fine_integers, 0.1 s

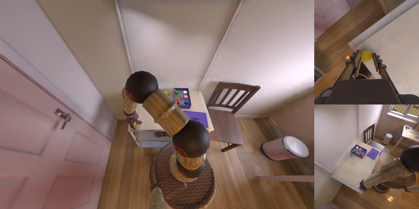R 475 201 45, 3 2 -100, 60 -80 0, 38. Base. Camera 43 168 950, 52 -22 -82, -38 -92 0
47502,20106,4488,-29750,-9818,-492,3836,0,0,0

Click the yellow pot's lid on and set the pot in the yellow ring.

49019,16659,5361,-29834,-9588,-464,2939,16,5,2
